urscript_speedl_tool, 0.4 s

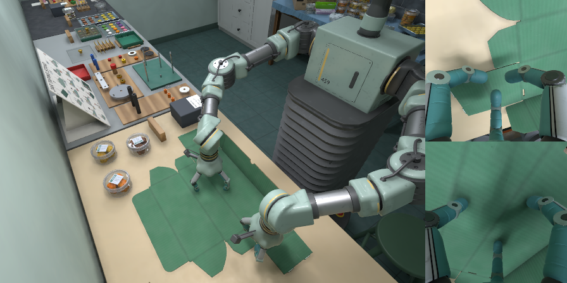R -23 789 558, 0 100 0, 85 0 52, 102, tips 0 -56 146, 53 29 145, -50 33 146. L 119 746 320, -9 98 15, -75 -17 63, 30, tips 0 23 133, 20 -11 132, -20 -11 132. Base. Camera 805, -1 72 70, 100 2 0

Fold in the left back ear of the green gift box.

speedl(in_tool([0.000, 0.000, 0.000, 0.00, 0.00, 0.00]), a=5) # right
rq_move(76) # right
set_thumb([0.000, 0.000, 0.000]) # right
set_index([0.000, 0.000, 0.000]) # right
set_middle([0.000, 0.000, 0.000]) # right
speedl(in_tool([0.035, -0.016, 0.064, -0.05, -0.01, 0.51]), a=5) # left
rq_move(201) # left
set_thumb([0.000, 0.000, 0.000]) # left
set_index([0.000, 0.000, 0.000]) # left
set_middle([0.000, 0.000, 0.000]) # left
set_base([0.000, 0.000, 0.000])
